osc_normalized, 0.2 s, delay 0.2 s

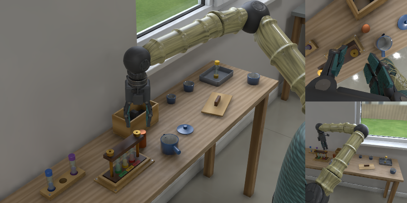R 699 -20 186, 5 -4 -100, -82 -57 -1, 55. Camera 11 980 1001, 45 -72 -52, -85 -53 -1

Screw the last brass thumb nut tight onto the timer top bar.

[-0.055, -0.022, 0.100, -0.090, -0.147, 0.403, -0.22]
